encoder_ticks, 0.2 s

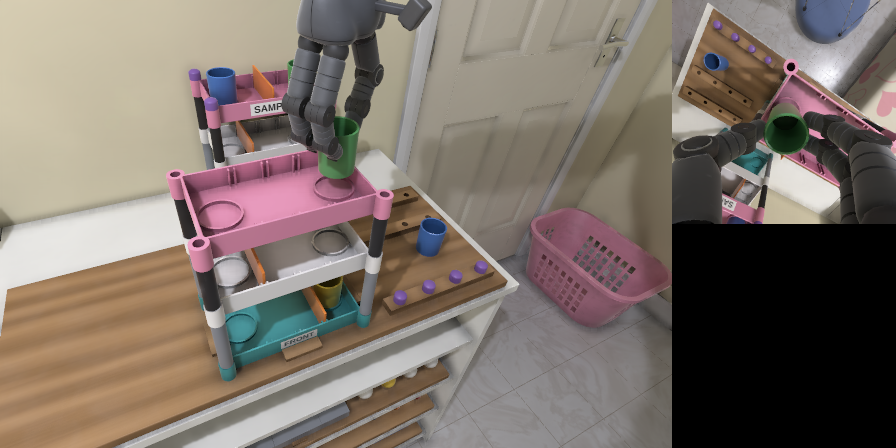R joints 142 36 -126 114 -74 36 62, 669 -221 345, -1 -2 -100, -14 99 -1, 40, tips 0 -31 176, 15 32 178, -15 31 178. Torso joints 599. Base. Camera 383 116 577, 48 -58 -66, -74 -67 6
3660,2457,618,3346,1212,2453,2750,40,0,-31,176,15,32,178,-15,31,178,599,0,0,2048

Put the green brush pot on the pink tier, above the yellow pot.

3655,2469,621,3350,1221,2448,2753,25,0,-18,172,15,20,175,-15,20,175,599,0,0,2048
